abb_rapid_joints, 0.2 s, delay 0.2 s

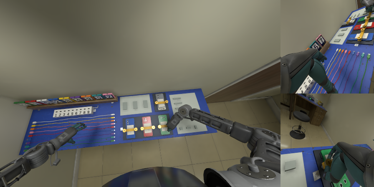R joints 7 62 -58 104 87 -62 -108, 212 -264 26, -1 1 -100, -65 76 1, 11, tips 15 29 106, 19 65 107, 6 45 63, -10 43 56. L joints 40 106 -100 124 -7 2 66, 252 414 155, 0 0 -100, -82 57 0, 96, tips 15 12 123, 21 -106 124, 4 -106 125, -13 -107 122. Torso joints 584. Base. Head -9 69. Camera 215 -9 864, 36 -6 -93, -15 -99 0
T_ROB_R: MoveAbsJ [7.5,61.9,-57.7,104.0,86.8,-62.4,-107.9], vmax, fine, tool0;
T_ROB_R: g_MoveTo 10.9;
T_ROB_R: Set_thumb [15.1,29.0,106.0];
T_ROB_R: Set_index [18.9,65.0,107.0];
T_ROB_R: Set_middle [6.5,44.8,62.8];
T_ROB_R: Set_ring [-9.9,42.7,55.8];
T_ROB_L: MoveAbsJ [40.2,106.3,-99.7,124.5,-7.4,1.8,65.8], vmax, fine, tool0;
T_ROB_L: g_MoveTo 96.0;
T_ROB_L: Set_thumb [15.0,12.0,123.1];
T_ROB_L: Set_index [21.1,-105.7,124.2];
T_ROB_L: Set_middle [4.0,-106.2,125.3];
T_ROB_L: Set_ring [-12.5,-106.9,121.5];
Set_torso [583.6];
Set_base [0.0,0.0,0.0];
Set_head [-8.6,68.7];

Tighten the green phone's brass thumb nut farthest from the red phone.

T_ROB_R: MoveAbsJ [4.8,63.5,-56.2,104.9,88.4,-56.6,-103.7], vmax, fine, tool0;
T_ROB_R: g_MoveTo 0.0;
T_ROB_R: Set_thumb [19.2,44.0,99.0];
T_ROB_R: Set_index [20.7,51.1,100.0];
T_ROB_R: Set_middle [6.5,44.6,62.8];
T_ROB_R: Set_ring [-9.9,42.8,55.7];
T_ROB_L: MoveAbsJ [40.1,106.4,-99.6,124.5,-7.4,1.9,65.8], vmax, fine, tool0;
Set_base [0.0,0.1,0.0];
Set_head [-8.8,68.7];
